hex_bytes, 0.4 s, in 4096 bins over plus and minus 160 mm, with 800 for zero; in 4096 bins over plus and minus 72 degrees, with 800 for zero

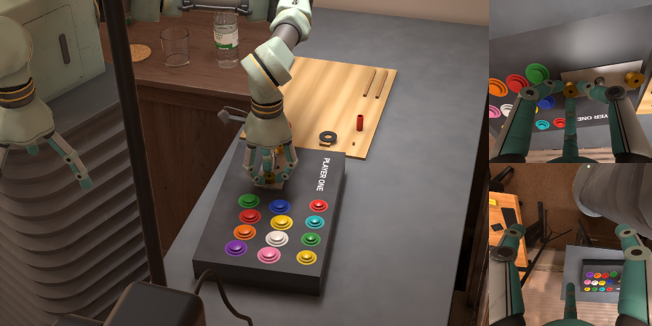R -365 748 943, 0 100 0, 67 0 74, 142, tips 0 -82 147, 71 41 147, -71 41 147. L 6 937 1165, -1 100 0, -12 -1 99, 25, tips 0 21 146, 17 -10 147, -18 -10 147. Base. Camera 1022, -3 61 79, 100 5 0

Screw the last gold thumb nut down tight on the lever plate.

80080080080080080000080080080080080080080080080080880081E7FB7FBC7CF628007A37D07848467AE87E83D7AE800800800
